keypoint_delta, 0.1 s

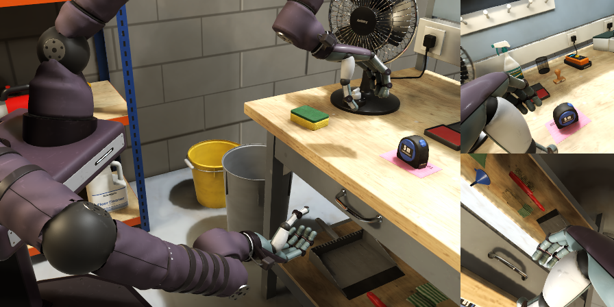R 174 661 865, 76 -32 56, 26 95 19, 65, tips 15 2 140, 22 82 141, 4 82 141, -12 83 136, -27 85 121. L 321 416 1016, 36 89 -27, -90 26 -36, 66, tips 15 -1 140, 21 -82 140, 4 -82 141, -12 -83 136, -27 -85 121. Camera 722, 0 48 88, 100 0 0

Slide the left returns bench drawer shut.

done
